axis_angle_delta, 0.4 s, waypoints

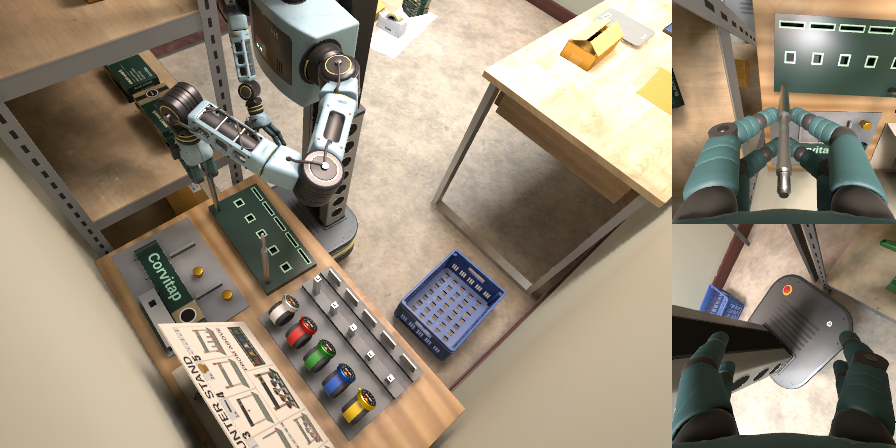R 63 -168 591, 6 61 -79, 63 -64 -45, 112, tips 19 -66 131, 19 66 131, -19 66 131, -19 -66 131. L 428 189 1045, 0 0 -100, -6 100 0, 9, tips 19 13 130, 19 -13 130, -19 -6 128, -19 5 128. Base. Camera 589 856 1880, -36 -39 -85, -82 57 9

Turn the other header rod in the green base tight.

right position: 0.0 0.0 0.0; rotation: -0.75 -0.66 0.11 0.1; thumb: 0.0 0.0 0.0; index: 0.0 0.0 0.0; middle: 0.0 0.0 0.0; ring: 0.0 0.0 0.0
left position: -0.9 -1.7 -0.1; rotation: 0.00 0.00 -1.00 61.7; gripper: 0.0; thumb: 0.0 -0.9 -0.3; index: 0.0 1.4 -0.7; middle: 0.0 0.7 -0.3; ring: 0.0 -0.7 -0.4
base: 0.0 0.0 0.0
